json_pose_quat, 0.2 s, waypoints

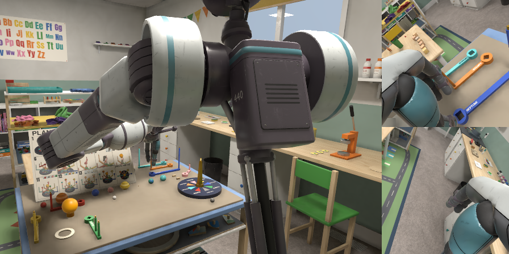R 884 -411 351, 1 0 -100, 100 0 1, 119, tips 21 -14 152, 30 130 154, 6 130 155. L 773 105 92, -1 0 -100, -100 -10 1, 38, tips 21 -29 153, 34 -87 154, 9 -87 154. Camera -546 316 536, 94 -29 -20, -29 -96 3
{"right": {"position": [0.884, -0.411, 0.351], "rotation": [0.002, 0.706, 0.708, 0.002], "gripper": 0.119, "thumb": [0.021, -0.014, 0.152], "index": [0.030, 0.130, 0.154], "middle": [0.006, 0.130, 0.155]}, "left": {"position": [0.773, 0.105, 0.092], "rotation": [0.001, 0.741, -0.671, -0.004], "gripper": 0.038, "thumb": [0.021, -0.029, 0.153], "index": [0.034, -0.087, 0.154], "middle": [0.009, -0.087, 0.154]}}

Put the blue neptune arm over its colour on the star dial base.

{"right": {"rotation": [0.000, 0.707, 0.707, 0.000]}, "left": {"position": [0.773, 0.105, 0.077], "rotation": [0.000, 0.738, -0.675, -0.002], "gripper": 0.039, "thumb": [0.021, -0.028, 0.153], "index": [0.034, -0.088, 0.154], "middle": [0.010, -0.088, 0.154]}}
